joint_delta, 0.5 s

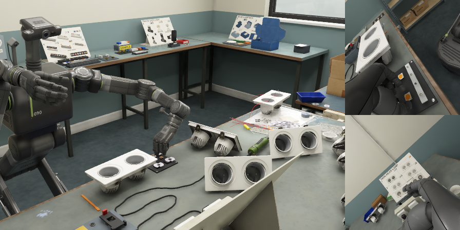R joints 76 29 -14 122 40 -94 109, 530 -152 1241, 56 80 -21, 81 -58 -4, 96, tips 15 -12 123, 21 106 124, 4 106 125, -13 107 122, -28 104 102. L joints 68 60 -64 78 113 -81 -82, 484 330 793, 0 -1 -100, 6 100 -1, 11, tips 15 -28 124, 15 -65 125, 6 -44 74, -10 -41 66, -21 -39 60. Torso joints 211. Base. Camera 1499 -721 1572, -62 69 -37, 74 67 1

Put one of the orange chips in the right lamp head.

L488496499493497510489499t500497500i500502500m500500500r500500500l500500500 B500500500
